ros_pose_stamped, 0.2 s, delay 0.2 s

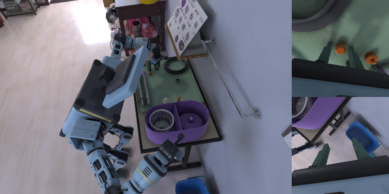R 524 -257 967, 12 35 -93, 95 -32 0, 60. L 331 637 739, -1 0 -100, -43 -90 0, 42. Base. Camera 511 -683 1959, -15 62 -77, 99 14 -7
right_pose: {position: {x: 0.5236, y: -0.2572, z: 0.9671}, orientation: {x: -0.798, y: -0.572, z: -0.152, w: 0.111}}
right_gripper: {position: 0.0601}
left_pose: {position: {x: 0.3312, y: 0.6368, z: 0.7391}, orientation: {x: 0.975, y: -0.223, z: -0.002, w: 0.001}}
left_gripper: {position: 0.0423}
base: {forward: 0.0000, left: 0.0000, turn_left: 0.000}

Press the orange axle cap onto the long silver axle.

right_pose: {position: {x: 0.5234, y: -0.2570, z: 0.9671}, orientation: {x: -0.798, y: -0.572, z: -0.152, w: 0.111}}
left_pose: {position: {x: 0.3311, y: 0.6367, z: 0.7392}, orientation: {x: 0.975, y: -0.223, z: -0.002, w: 0.001}}
left_gripper: {position: 0.0000}
base: {forward: -0.0001, left: 0.0000, turn_left: 0.000}
